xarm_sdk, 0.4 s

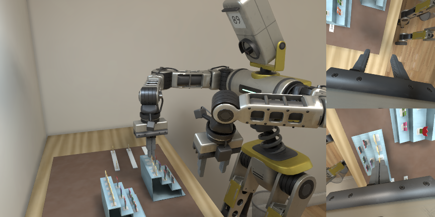R 498 -48 156, 0 0 -100, 99 -15 0, 0. L 444 243 221, -9 -33 -94, -98 18 3, 52. Base. Camera 856 816 605, -41 -86 -29, -90 43 -2
right.set_servo_cartesian([497.6, -48.4, 155.9, 179.8, -0.2, 81.5])
right.set_gripper_position(2)
left.set_servo_cartesian([444.4, 242.7, 220.7, 178.2, -20.0, -99.8])
left.set_gripper_position(404)
base.move(0.0, 0.0, 0.0)

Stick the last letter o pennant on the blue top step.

right.set_servo_cartesian([497.9, -49.8, 135.3, 179.7, -0.2, 81.0])
right.set_gripper_position(1)
left.set_servo_cartesian([444.4, 242.8, 220.8, 178.2, -20.0, -99.8])
base.move(0.1, 0.1, 0.0)
